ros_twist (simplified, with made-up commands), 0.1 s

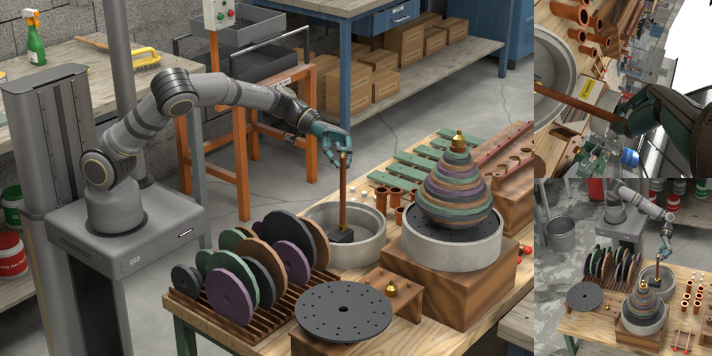R 453 378 227, 71 -47 -53, 58 81 6, 4, tips 13 26 104, 14 47 105, 6 38 52. Base. Camera 1501 -949 1089, -62 63 -47, 73 68 -4

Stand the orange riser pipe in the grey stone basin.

twist: {linear: {x: 0.000, y: 0.000, z: 0.000}, angular: {x: 0.06, y: 0.07, z: 0.00}}
gripper: {position: 0.000}
thumb: {thumb_x: -0.010, thumb_y: -0.100, thumb_z: 0.030}
index: {index_x: -0.010, index_y: 0.080, index_z: 0.030}
middle: {middle_x: 0.000, middle_y: 0.000, middle_z: 0.000}
cmd_vel: {linear: {x: 0.000, y: 0.000}, angular: {z: 0.00}}
